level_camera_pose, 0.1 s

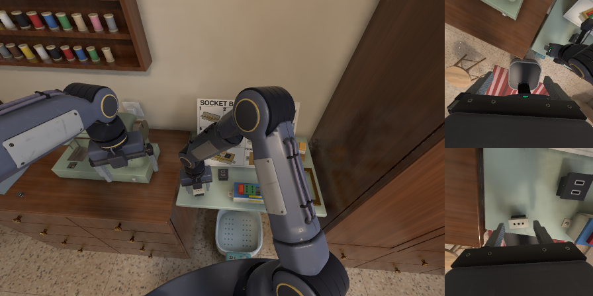R -90 713 393, 0 100 0, 98 0 18, 62. L -239 453 303, 0 100 0, 96 0 28, 110. Base. Camera 1547, 1 76 65, 100 -1 0
R477678348500600500598500518062 L440613326500600500596500528110 B500500500

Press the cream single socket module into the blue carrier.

R477681348
